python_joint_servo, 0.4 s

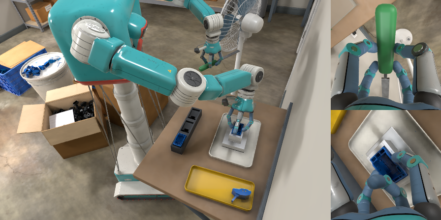R joints 59 26 -65 54 -125 100 151, 511 -288 85, -19 -43 -89, 35 81 -46, 71, tips 0 -102 103, 22 0 125, 0 -17 79, -24 0 125. L joints 62 30 -70 89 -112 84 -126, 448 100 124, 0 -1 -100, -96 26 -1, 33, tips 0 22 122, 24 0 122, 0 -24 122, -23 0 122. Torso joints 613. Base. Camera 309 -867 813, -9 69 -72, 99 3 -10
right.servo_j([1.038, 0.449, -1.129, 0.934, -2.189, 1.750, 2.634])
right.gripper.move(0.071)
right.move_thumb(0.000, -0.102, 0.103)
right.move_index(0.022, 0.000, 0.125)
right.move_middle(0.000, -0.017, 0.079)
right.move_ring(-0.024, 0.000, 0.125)
left.servo_j([1.087, 0.519, -1.227, 1.546, -1.951, 1.473, -2.205])
left.gripper.move(0.033)
left.move_thumb(0.000, 0.022, 0.122)
left.move_index(0.024, 0.000, 0.122)
left.move_middle(0.000, -0.024, 0.122)
left.move_ring(-0.023, 0.000, 0.122)
torso.move(0.613)
base.move(0.000, 0.000, 0.000)

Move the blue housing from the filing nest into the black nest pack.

right.servo_j([1.052, 0.505, -1.109, 1.041, -2.165, 1.814, 2.661])
right.move_thumb(0.000, -0.101, 0.103)
right.move_index(0.012, 0.000, 0.122)
right.move_middle(0.000, -0.017, 0.080)
right.move_ring(-0.012, 0.000, 0.122)
left.servo_j([1.088, 0.519, -1.227, 1.547, -1.950, 1.473, -2.205])
left.gripper.move(0.018)
left.move_thumb(0.001, -0.002, 0.108)
left.move_index(-0.013, -0.002, 0.095)
left.move_middle(0.005, 0.012, 0.098)
left.move_ring(0.011, -0.003, 0.099)
